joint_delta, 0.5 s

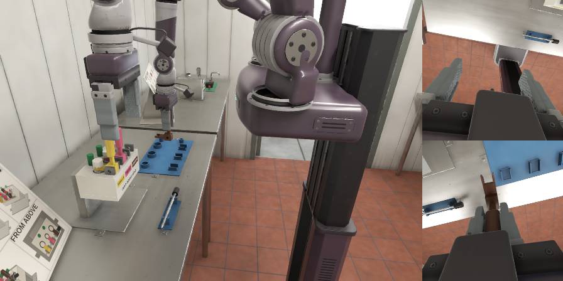R joints -3 52 5 117 -5 5 12, 397 -174 220, 0 -1 -100, -8 -100 1, 25. L joints 21 7 18 118 0 38 -22, 349 298 428, 0 0 -100, 0 -100 0, 94. Torso joints 974. Base. Camera 136 756 624, 10 -89 -44, -99 -12 2

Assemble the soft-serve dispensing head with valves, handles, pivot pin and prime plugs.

R294493477442542589786490 L500500500500501500499500 B500500500
